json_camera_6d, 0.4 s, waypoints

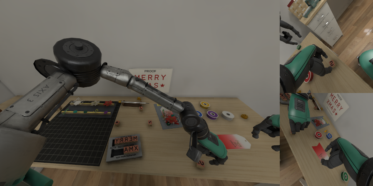R 434 165 320, 4 81 58, -47 -50 73, 18, tips 15 24 124, 16 70 126, 6 44 74, -10 40 66, -22 39 60. L 242 249 352, 3 81 58, -93 -19 32, 22, tips 15 -21 124, 16 -72 126, 6 -44 74, -10 -40 66, -21 -39 59. Base. Head 17 29. Camera 471, -3 -82 -57
{"right": {"position": [0.434, 0.165, 0.320], "rotation": [-0.881, 0.303, -0.364, -0.472, -0.496, 0.729], "gripper": 0.018, "thumb": [0.015, 0.024, 0.124], "index": [0.016, 0.070, 0.126], "middle": [0.006, 0.044, 0.074], "ring": [-0.010, 0.040, 0.066], "little": [-0.022, 0.039, 0.060]}, "left": {"position": [0.242, 0.249, 0.352], "rotation": [-0.368, 0.549, -0.750, -0.929, -0.191, 0.316], "gripper": 0.022, "thumb": [0.015, -0.021, 0.124], "index": [0.016, -0.072, 0.126], "middle": [0.006, -0.044, 0.074], "ring": [-0.010, -0.040, 0.066], "little": [-0.021, -0.039, 0.059]}, "base": [0.000, 0.000, 0.000], "head": [0.301, 0.499]}

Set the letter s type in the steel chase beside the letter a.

{"right": {"position": [0.434, 0.165, 0.320], "rotation": [-0.881, 0.302, -0.364, -0.472, -0.496, 0.729], "gripper": 0.018, "thumb": [0.015, 0.024, 0.124], "index": [0.015, 0.069, 0.126], "middle": [0.006, 0.044, 0.074], "ring": [-0.010, 0.040, 0.066], "little": [-0.021, 0.039, 0.060]}, "left": {"position": [0.240, 0.259, 0.356], "rotation": [-0.376, 0.551, -0.745, -0.926, -0.190, 0.327], "gripper": 0.022, "thumb": [0.015, -0.021, 0.124], "index": [0.015, -0.072, 0.126], "middle": [0.006, -0.044, 0.074], "ring": [-0.010, -0.040, 0.066], "little": [-0.021, -0.039, 0.059]}, "base": [0.000, 0.000, 0.000], "head": [0.300, 0.499]}
